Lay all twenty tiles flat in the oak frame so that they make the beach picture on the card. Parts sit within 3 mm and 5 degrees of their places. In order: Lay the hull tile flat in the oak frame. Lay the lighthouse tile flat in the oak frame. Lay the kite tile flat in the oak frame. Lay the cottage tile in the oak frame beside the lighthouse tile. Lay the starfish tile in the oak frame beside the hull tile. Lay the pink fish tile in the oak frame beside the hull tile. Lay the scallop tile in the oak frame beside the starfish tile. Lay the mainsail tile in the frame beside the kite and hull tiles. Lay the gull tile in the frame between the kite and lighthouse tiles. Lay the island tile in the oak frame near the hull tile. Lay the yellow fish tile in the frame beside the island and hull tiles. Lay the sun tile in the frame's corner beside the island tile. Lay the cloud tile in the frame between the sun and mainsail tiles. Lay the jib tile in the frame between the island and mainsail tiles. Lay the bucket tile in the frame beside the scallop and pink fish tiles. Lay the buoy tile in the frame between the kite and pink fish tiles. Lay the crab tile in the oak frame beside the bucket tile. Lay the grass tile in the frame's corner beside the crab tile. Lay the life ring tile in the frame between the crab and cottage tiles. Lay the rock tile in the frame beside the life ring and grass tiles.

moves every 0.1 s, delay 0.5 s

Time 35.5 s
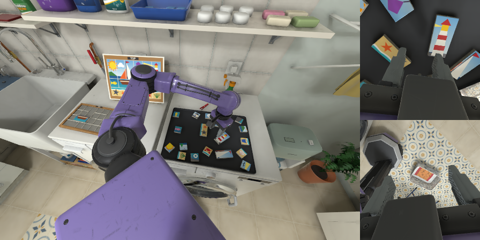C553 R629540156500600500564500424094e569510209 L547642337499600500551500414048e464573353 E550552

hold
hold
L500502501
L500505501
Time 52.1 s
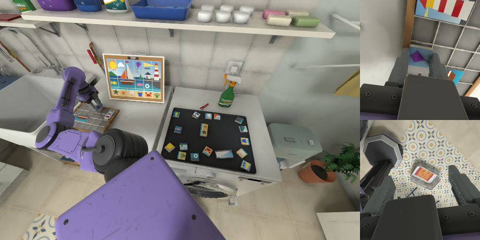C553 R629540156500600500564500424094e569510209 L372644381501600500479500402037e397595301 E550552

L500507500500501500500
L500510500
L499510500e503507500
L499508501
L500506500
L500504500
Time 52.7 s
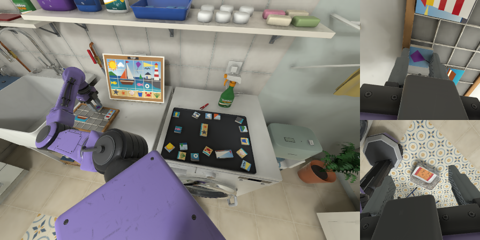C553 R629540156500600500564500424094e569510209 L371644381501600500479500402037e397595301 E550552

hold
L500501500
L500501500500500500510
L500500500500500500507
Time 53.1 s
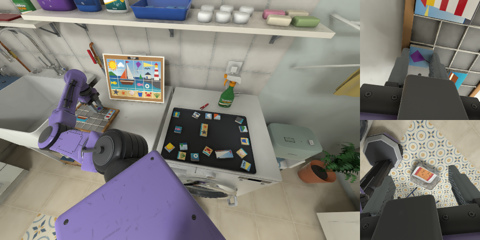C553 R629540156500600500564500424094e569510209 L371647381501600500478500402037e397596302 E550552

L500500500
hold
hold
hold
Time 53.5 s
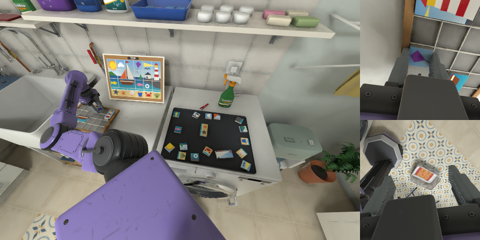C553 R629540156500600500564500424094e569510209 L371648381501600500478500402037e397597302 E550552

L500492500
L501483500
L505473499500499501500
L512468499500497500500
L526468498500494500500e495491492
L542472497500491500504e494490489
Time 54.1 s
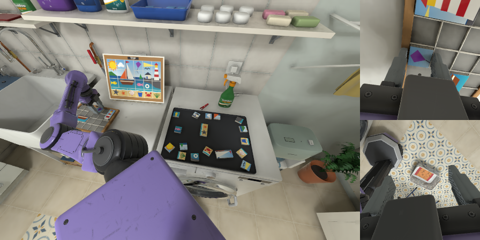C553 R629540156500600500564500424094e569510209 L371648381501600500478500402044e397597302 E550552

L562480496500486500500e494491488
L577487496500483500500
L588493495499480499500
L593497494499479499500
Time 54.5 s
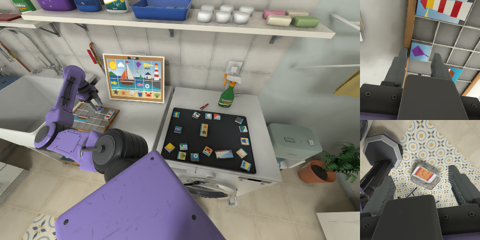C553 R629540156500600500564500424094e569510209 L373640381500600500480500402044e396594301 E550552

L595500493499479499500e499482510
L596501493499479499500e502483518
L596501493500479499500e505484525
L596501493500478499500e509483533
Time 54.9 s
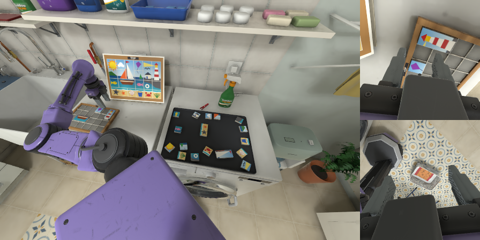C553 R629540156500600500564500424094e569510209 L392634380499600501494501400048e394591297 E550552

L596501493500478499500
L596501493499478499500
L597501493499479498500
L597502493500479499500
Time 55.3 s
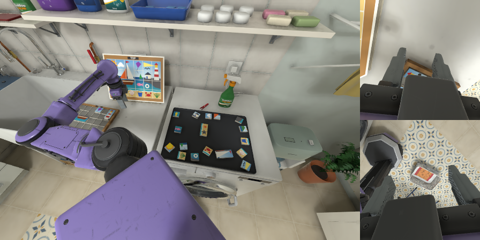C553 R629540156500600500564500424094e569510209 L421633379499600500517501401048e394585299 E550552

L596505494500479499500
L596508494500479499500
L596513494500478499500
L596516494500478499500
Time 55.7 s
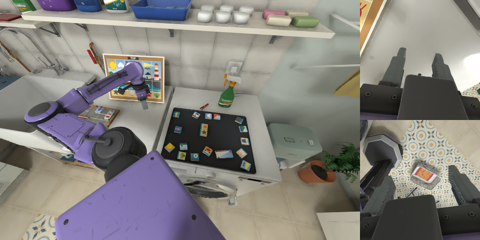C553 R629540156500600500564500424094e569510209 L450633377499600500539501408048e397580310 E550552

L594519494500479499500
L590519494501480499500
L578517495501483499500
L564513495501486499500
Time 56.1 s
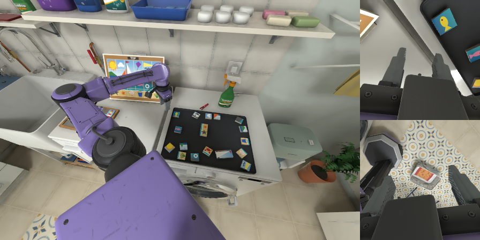C553 R629540156500600500564500424094e569510209 L480635376499600500559500419048e408576328 E550552

L543509497501490499500
L526505498
L513503500
hold
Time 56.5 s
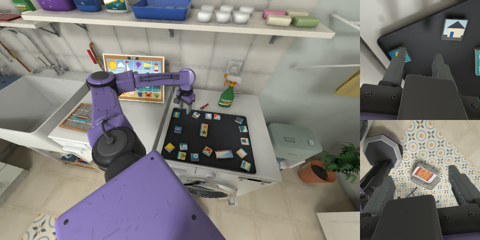C553 R629540156500600500564500424094e569510209 L509641374499600500576500435048e428574344 E550552

hold
hold
hold
L500502500
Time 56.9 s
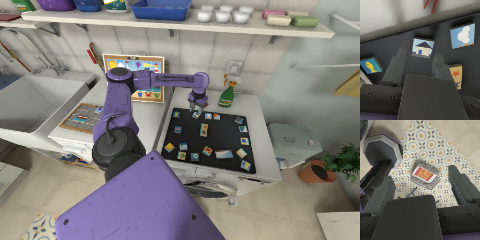C553 R629540156500600500564500424094e569510209 L522644373499600500582501443048e442574350 E550552

L500506500500499500500
L500510500
L500513500
L500513500
L500511501
L500508500
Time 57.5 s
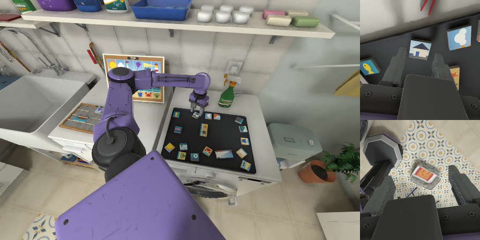C553 R629540156500600500564500424094e569510209 L523644373500600500582500443048e444574351 E550552

L500506500
hold
L500503500
hold
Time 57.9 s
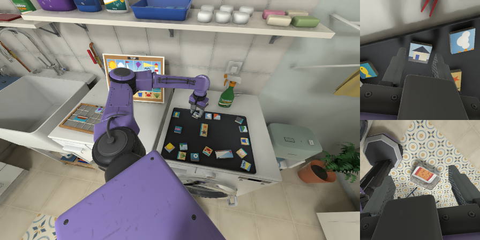C553 R629540156500600500564500424094e569510209 L523648373500600500583501444048e444575351 E550552

hold
hold
L500500500500500500460
L500500500500500500460
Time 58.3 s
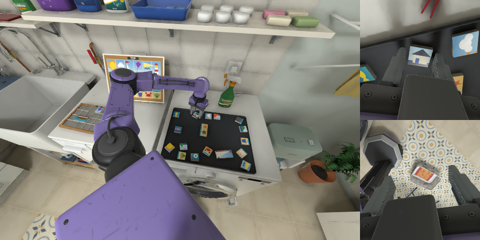C553 R629540156500600500564500424094e569510209 L523650373500600500583500444048e445575351 E550552

L500499500500500500460
L500499500500500500490
L500499500500500500490
L500500500500500500490
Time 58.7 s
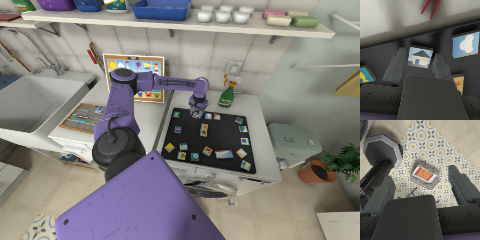C553 R629540156500600500564500424094e569510209 L523650373500600500583500444048e445575351 E550552

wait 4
L500491500
L500481499
L499470500e493495499
L496464499e491495498
L487464500500499500500
L475467499500498500500
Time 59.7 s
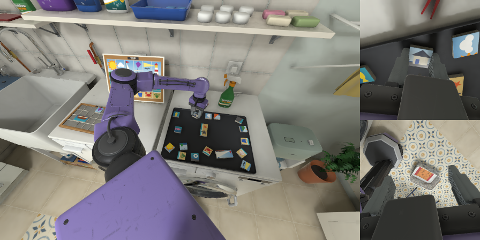C553 R629540156500600500564500424094e569510209 L523650373500600500583500444037e445575351 E550552

L456476499499496500500
L439485498499495500500
L423493498499494500500
L413497497500494501500
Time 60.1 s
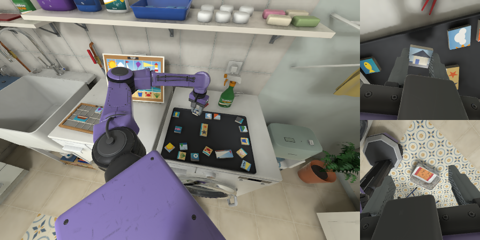C553 R629540156500600500564500424094e569510209 L523643373500600501583500444037e443574350 E550552

L408500497500493501500
L406500496499493501500
L405501496499493501500e444508437
L405501496499493501500e452509434
